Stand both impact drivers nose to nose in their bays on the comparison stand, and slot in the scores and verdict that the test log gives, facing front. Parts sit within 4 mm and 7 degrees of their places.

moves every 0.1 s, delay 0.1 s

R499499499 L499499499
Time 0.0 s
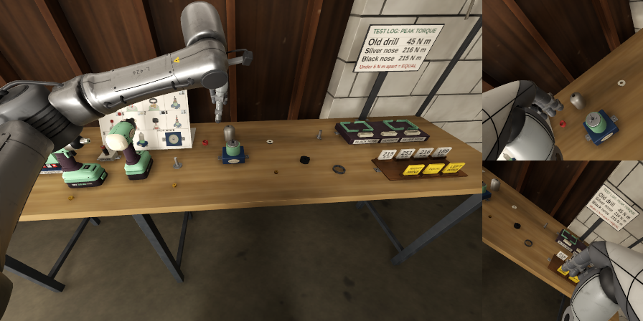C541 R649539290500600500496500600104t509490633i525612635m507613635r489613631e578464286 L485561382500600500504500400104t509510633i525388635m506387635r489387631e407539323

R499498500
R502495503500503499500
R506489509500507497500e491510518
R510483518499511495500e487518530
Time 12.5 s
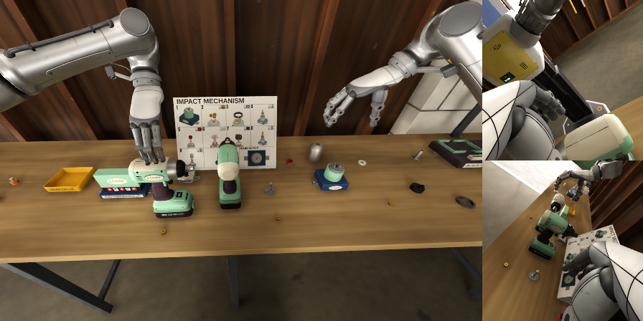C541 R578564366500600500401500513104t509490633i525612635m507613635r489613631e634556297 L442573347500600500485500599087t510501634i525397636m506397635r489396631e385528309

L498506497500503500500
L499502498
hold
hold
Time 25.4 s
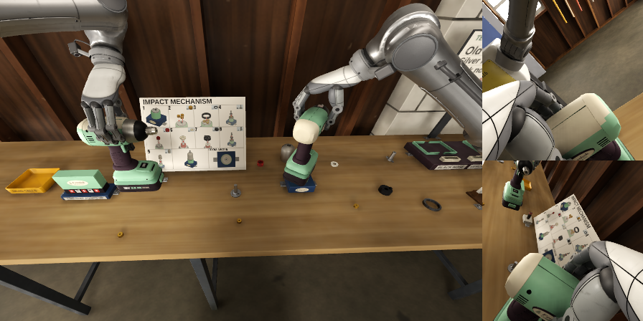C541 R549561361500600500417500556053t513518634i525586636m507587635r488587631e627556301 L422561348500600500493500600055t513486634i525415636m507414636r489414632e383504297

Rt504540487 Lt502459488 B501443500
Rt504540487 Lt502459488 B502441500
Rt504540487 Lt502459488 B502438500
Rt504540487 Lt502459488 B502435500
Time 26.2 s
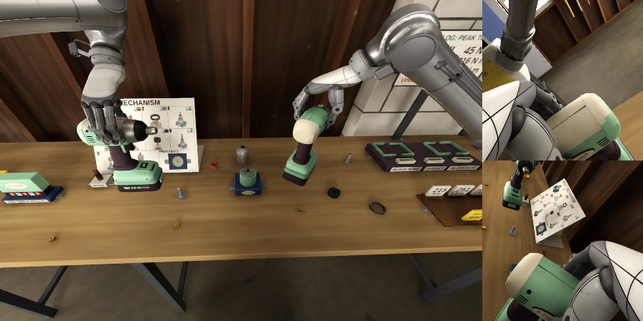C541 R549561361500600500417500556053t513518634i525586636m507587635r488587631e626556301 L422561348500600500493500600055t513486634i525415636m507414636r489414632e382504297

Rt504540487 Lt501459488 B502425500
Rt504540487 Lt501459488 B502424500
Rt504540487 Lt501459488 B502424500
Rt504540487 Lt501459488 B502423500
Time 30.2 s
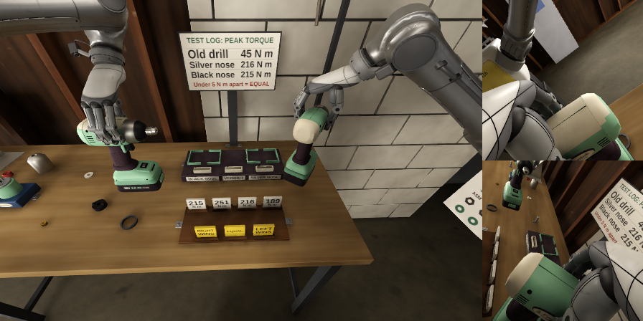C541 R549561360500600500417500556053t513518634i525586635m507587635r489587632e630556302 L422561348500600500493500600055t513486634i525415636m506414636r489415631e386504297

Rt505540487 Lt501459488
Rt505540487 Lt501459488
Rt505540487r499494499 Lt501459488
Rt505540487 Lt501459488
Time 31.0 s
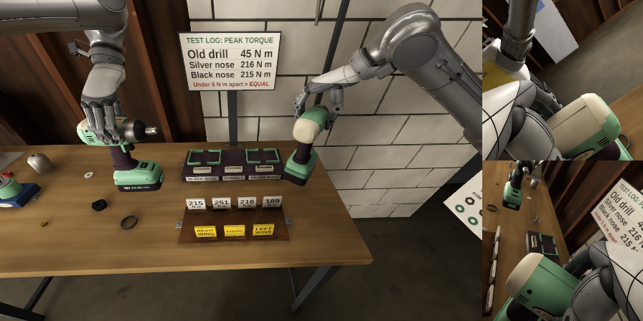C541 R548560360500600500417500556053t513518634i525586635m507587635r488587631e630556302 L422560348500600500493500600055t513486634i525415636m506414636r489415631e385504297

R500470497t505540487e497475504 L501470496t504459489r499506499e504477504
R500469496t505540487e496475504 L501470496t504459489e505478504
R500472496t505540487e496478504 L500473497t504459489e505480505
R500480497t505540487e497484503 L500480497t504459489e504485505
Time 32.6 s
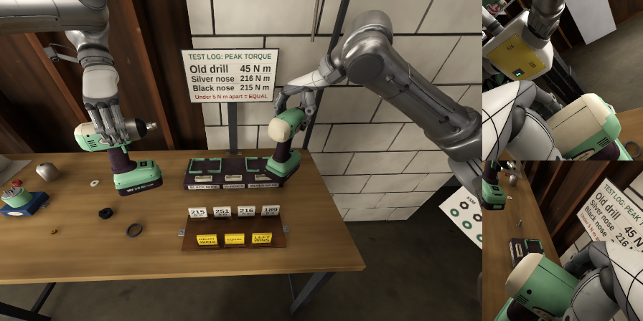C541 R532564366500600499428501570053t513518634i525586635m507587635r488587631e620557310 L420562348499600500453500588055t513486634i525415636m506414636r489414631e381504293

R440506517502518500500t505540487 L494496497500459499500t503459489e482498479
R442506517502518500500t505540487 L496495497501459500500t503459489e482498476
R443507517502518501500t505540487m499487497 L496496497501458500500t503459489e482497473
R443507518501518501500t505540487 L496495498501458500500t504459489r500506499e482498471
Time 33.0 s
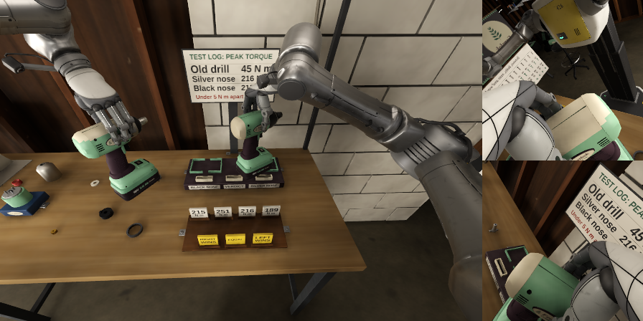C541 R508570375501600499448501586053t513518634i525586635m507587635r489587631e600558323 L418563349500600499412500548055t513486634i525415636m506414636r489414631e374504283

R442506518501518500500t505540487 L496495498501458499500t504459489e483497470
R442507518502518500500t505540487 L496495498501459500500t504459489e485497470
R442507518502518500500t505540487 L496496498501459500500t504459489e486497469
R444507518502518500500t505540487r500494499 L497495498501458500500t504459489e488497469
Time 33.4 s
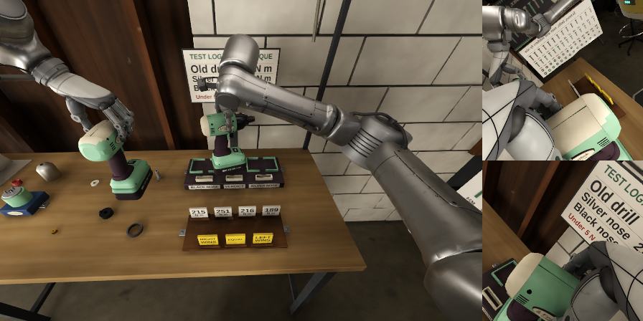C541 R484575383501600499472501596053t513518634i525586635m506587635r489587631e574557331 L415565349500600499400499490055t513486634i525415636m506414636r489414631e366503269

R448506519502517500500t505540487 L497495498502458500500t504459489e491497472
R457507522502515501500t505540487 L497495498502458500500t504459489e493497474
R471507527502510501500t505540487 L497495498501459500500t504459489e494500478
R485508529502506500500t505540487 L498495498501459501500t504459489e493505483
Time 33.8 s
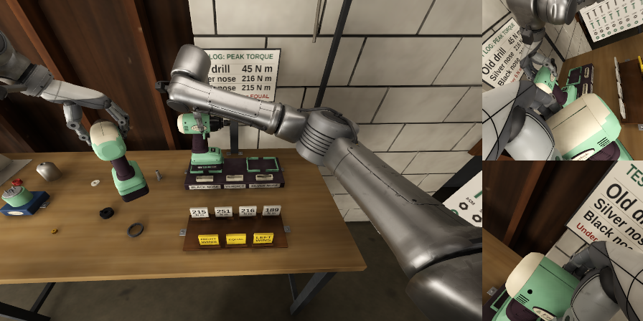C541 R464581393500600499494501600053t513518634i525586635m506587635r489587631e548555332 L413566350500600499423499436055t513486634i525415636m506414636r489414631e362502256

R496509526t505540487 L499495498501459501500t504459489e493509489
R502509519t505540487 L500494498502459501500t504459489e495508496
R504506509t505540487 L499495498502460500500t504459489e499503502
R503501502t505540487 L499495498502465500500t504459489
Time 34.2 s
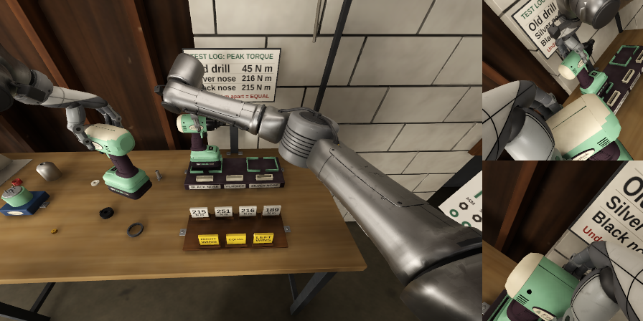C541 R461587404501600499497501600053t513518634i525586635m506587635r489587631e537554330 L411567350500600498472498404055t513486634i525415636m506414636r489414631e359505249

R502497498t505540487 L500494498501475501500t504459489
Rt505540487 L500493498501485501500t504459489
Rt505540487 L501493498501493501500t504459489
Rt505540487m500487497 Lt504459489
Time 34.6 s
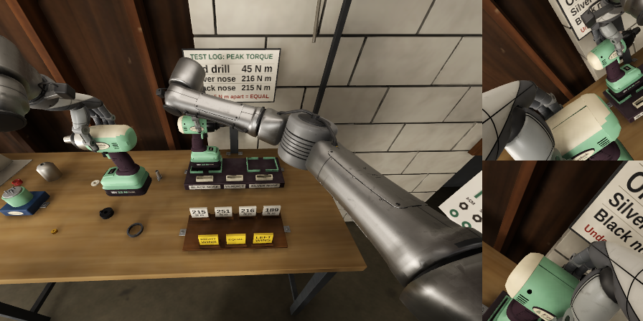C541 R460589404501600500497500600053t513518634i525586635m506587635r489587631e536555330 L409568350501600499504499400055t513486634i525415636m506414636r489414631e359505251

Rt505540487 Lt504459489
Rt505540487 Lt504459489
Rt505540487 Lt504459489
Rt505540487 Lt504459489
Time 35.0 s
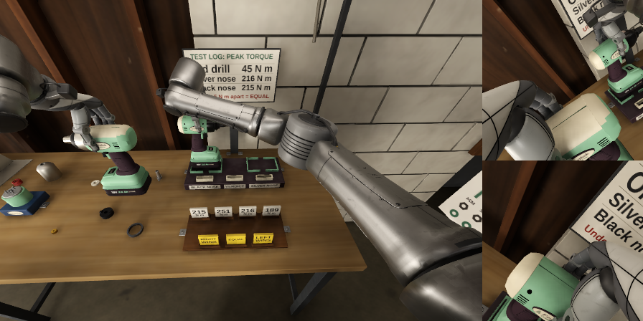C541 R460589404501600500497500600053t513518634i525586635m507587635r489587631e537555330 L409568350500600500505500400055t513486634i525415636m506414636r489414631e359505251

R504492496t505540487 L503492496t504459489
Rt505540487 Lt504459489
Rt505540487 Lt504459489
Rt505540487 Lt504459489
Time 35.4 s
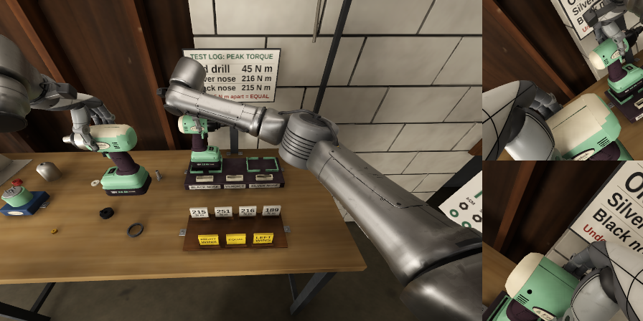C541 R461588404501600500497500600053t513518634i525586635m507587635r489587631e537555330 L410568350500600500504500400055t513486634i525415636m506414636r489414631e359505251

Rt505540487 Lt504459489
Rt505540487 Lt504459489
R502494497t505540487r499494500 Lt504459489
R502495497t505540487 Lt504459489
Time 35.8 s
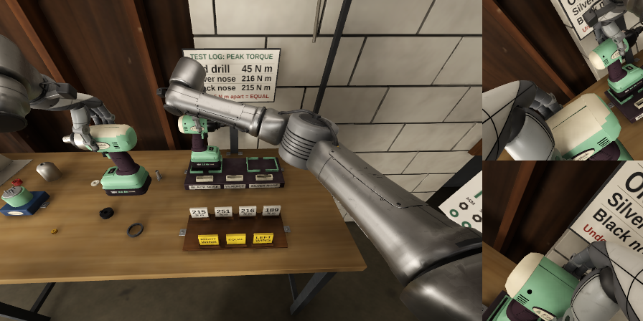C541 R461588404501600500497500600053t513518634i525586635m507587635r489587631e537555330 L410568350500600500504500400055t513486634i525415636m506414636r489414631e359505251

R501497497t505540487 Lt504459489
R500498497t505540487 Lt504459489
R500500497t505540488r500493499 Lt504459489
R501501496500499500500t505540488 Lt504459489
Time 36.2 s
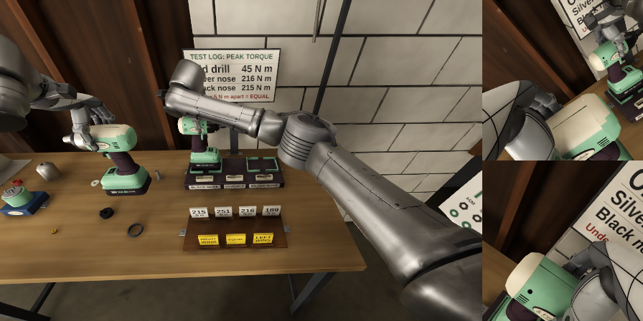C541 R460590404501600500497500600053t513518634i525586635m507587636r488587632e536556330 L410567350500600500504500400055t513486634i525415636m506414636r489414631e359505251

R502502496t505540487 Lt504459489
R502502497t505540487 Lt504459489
R502501497t505540487 Lt504459489
R502499496t505540487 Lt504459489
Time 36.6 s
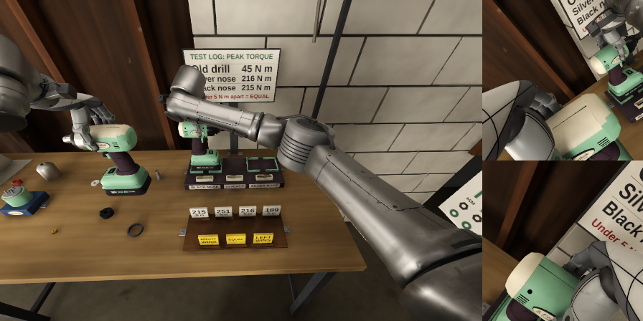C541 R460594404501600500496500600053t513518634i525586635m507587636r488587632e536558329 L410568350500600500504500400055t513486634i525415636m506414636r489414631e359505251

R502497496t505540487 Lt504459489
Rt505540487 Lt504459489
R503495497t505540487 Lt504459489
Rt505540487 Lt504459489
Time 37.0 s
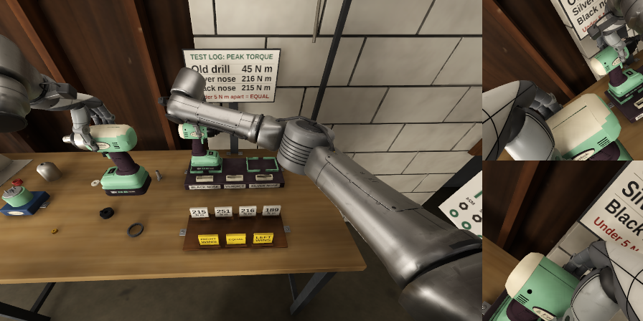C541 R460595405501600500496500600053t513518634i525586635m507587635r488587632e536559330 L410568350500600500504500400055t513486634i525415636m506414636r489414631e359505251

Rt505540487 Lt504459489
R503500497t502521496i499488499m500493499r500497500 L502493497t504459489
Rt500501500i500500501m500499500r500500501 L502492497t504459489
Rt500499500i500501500m500501500r500501500 L502491497t504459489
Lt504459489
Ri500500499m500501500r500501499 Lt504459489
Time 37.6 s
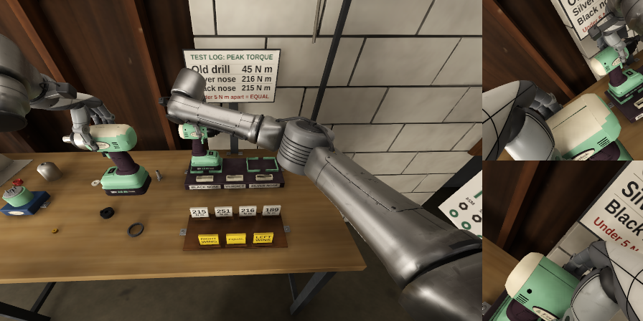C541 R460595405501600500496500600056t513516634i525588636m507589636r488588632e536559330 L410567350500600500504500400055t513486634i525415636m506414636r489414631e359505252

Rt500499500i500501500r500501500 Lt504459489
Rt499496500i500505500m500505500r500505500 L502494498t504459489
Rt499491499i500508500m500507500r500507500 Lt504459489
Rt498490500i500509500m500509500r500509500 Lt504459489
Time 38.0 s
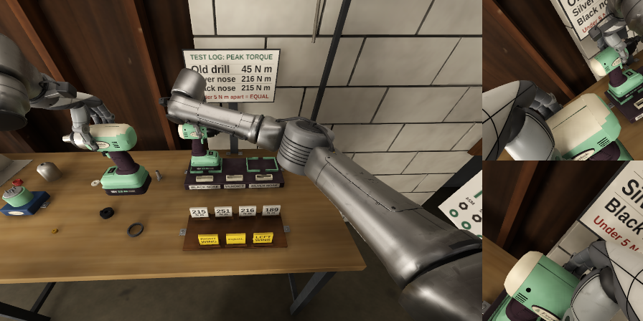C541 R460595405501600500496500600060t513514634i525591636m507591636r488590632e536559330 L410567351500600500504500400055t513486634i525415636m506414636r489414631e359505252

Rt499491500i500509500m500510500r500510500 Lt504459489
Lt504459489
Ri500502500m500503500r500503499 Lt504459489
R502495497i500499500m500499500r501499499 Lt504459489
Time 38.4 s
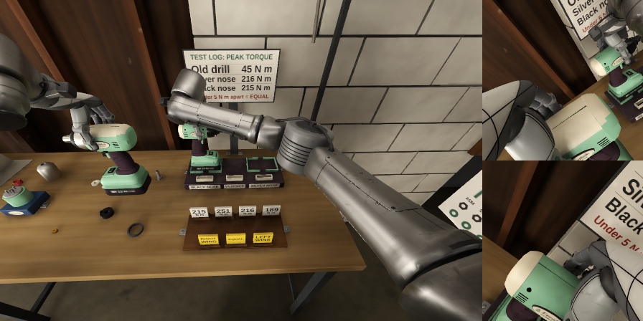C541 R460595405501600500496500600083t511503634i525602636m507603636r488602632e536559330 L410567351500600500504500400055t513486634i525415636m506414636r489414631e359505252

R502489497i500498500m500498500r501498500 Lt504459489
R502478498i500498500m500497500 Lt504459489
R502465498r500499500 Lt504459489
R506457496 Lt504459489
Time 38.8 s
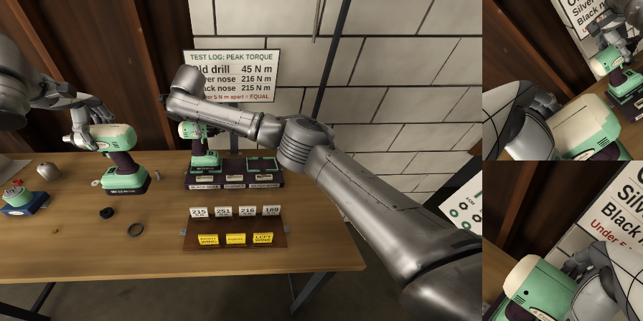C541 R460591405501600500496500600082t511502634i525600636m507601636r489601631e536557330 L410567351500600500504500400055t513486634i525415636m506414636r489414631e359505252

R513457493 Lt504459489
R527466488 Lt504459489
R544479482e543499508 Lt504459489
R558490478e559509506 L507494499t504459489
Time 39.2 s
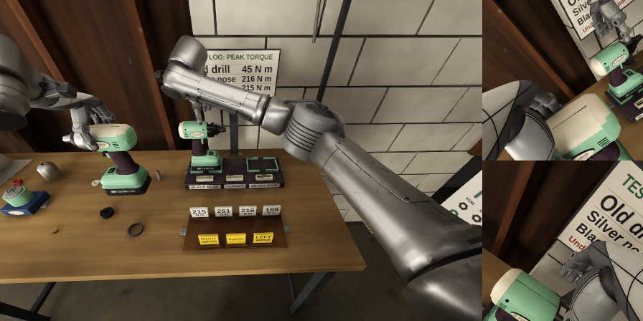C541 R465575403501600500496500600082t511502634i525600636m507600636r489600631e541550332 L410567351500600500504500400055t513486634i525415636m506414636r489414631e359505252

R565495476e563514502 L513494501t504459489
R567497474e561515498 L525495504t504459489
R567498473e562513493 L540496508t504459489
R567498473499500500500 L554498511t504459489
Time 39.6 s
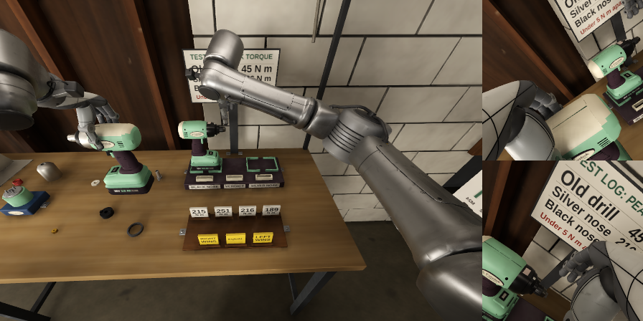C541 R489573394500600501496499600082t511502634i525600636m507600636r489600631e567555333 L414567352500600500504500400055t513486634i525415636m506414636r489415631e361503255

R567498474 L563499513t504459489e535479550
R568498474 L566499514t504459489e541480552
R567498474e561499477 L566498514t504459489e545482550
R567498473e564489471 L565499514t504459489e548486549
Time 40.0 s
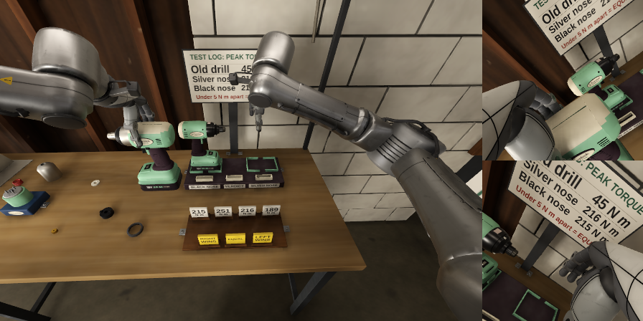C541 R515572384500600502496498600082t511502634i525600636m507600636r489600631e592560327 L437569358500600499504499400055t513486634i525415636m506414636r489415631e373495274

R566498472e562490466 L565499513t504459489e551490547
R566497472 L565499514t504459489e554492543
R566498473 L565498514t504459489e557495540
R566498474 L564498514t504459489e558498536
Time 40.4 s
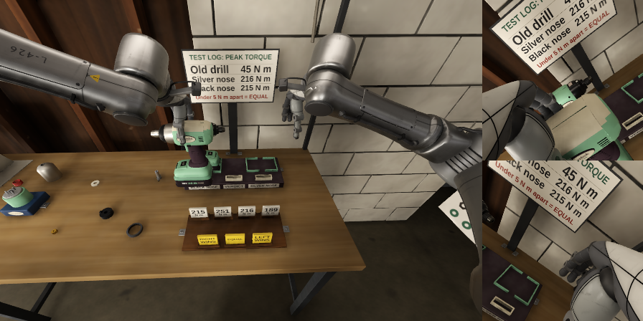C541 R541572374500600501496499600082t511502634i525600636m507600636r489600631e618557313 L463571365500600499504499400055t513486634i525415636m506414636r489415631e393490293

R566498474 L564498514t504459489e559501532
R563497473499500501500 L563499514t504459489e561504529
R560497474e537493445 L563499514t504459489e561507525
R550497478 L562498515t504459489e562510522
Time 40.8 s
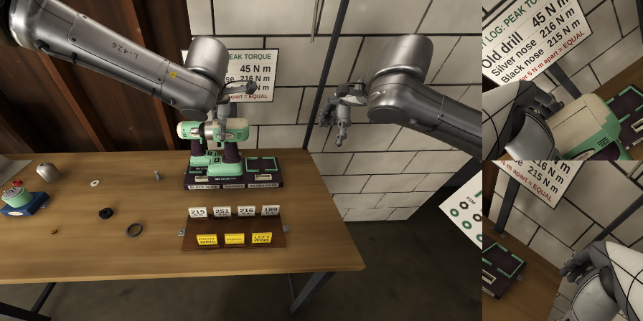C541 R568571364499600501496499600082t511502634i525600636m507600636r489600631e638554291 L490573371500600499504499400055t513486634i525415636m506414636r489415631e416490306

R535498484 L561498515t504459489e561513518
R518497491 L554499518t504459489e557516515
R506498496 L544501523t504459489e550520513
L528503531t504459489e539523512
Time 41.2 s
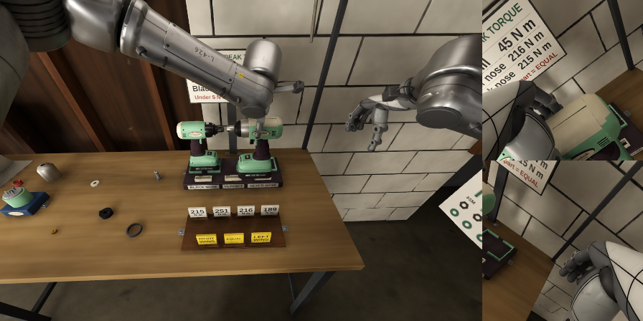C541 R583571359499600501496499600082t511502634i525600636m507600636r489600631e646550275 L515576379499600499504499400055t513486634i525415636m506414636r489415631e439494314

L511504538t504459489e527527513
L499506542t504459489e519530513
L494506543t504459489e517532513
L494507538t504459489e518532512
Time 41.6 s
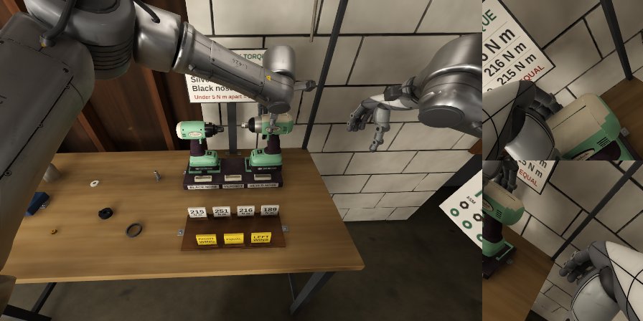C541 R584571358499600500496500600082t511502634i525600636m507600636r489600631e647550274 L524580393500600498504498400055t513486634i525415636m506414636r489414631e451504319

L495508531t504459489e517529509
L495508520t504459489e512523506
L494504510t504459489e508516505
L494499503t504459489e505509503
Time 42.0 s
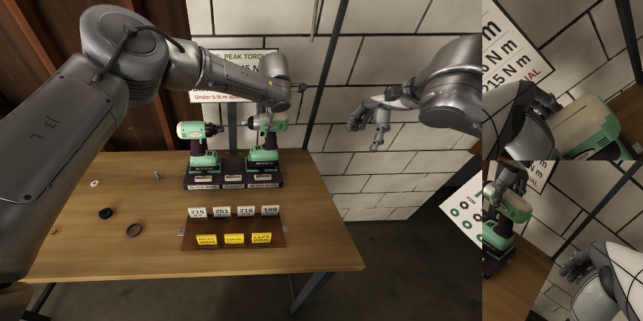C541 R584571358499600500496500600082t511502634i525600636m507600636r489600631e647549273 L524587406500600499504499400055t513486634i525415636m506414636r489414631e457515322

Lt504459489e505506501
R498498497 L496493499t504459489
Lt504459489m500513497
Lt504459489
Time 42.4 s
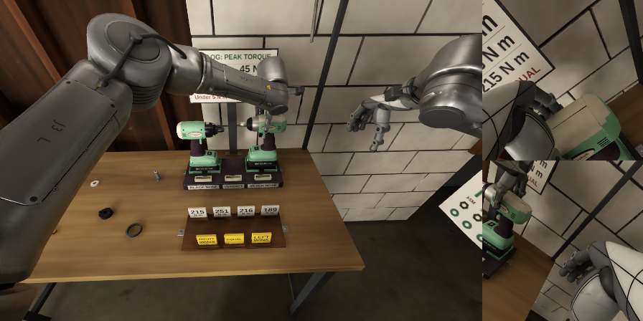C541 R584571358499600500496500600082t511502634i525600636m507600636r489600631e647549274 L523589408500600499504499400055t513486634i525415636m506414636r489414631e457517323

Lt504459489
Lt504459489
R497498497 L496493497t504459488
R496499498 L494493497t504459488
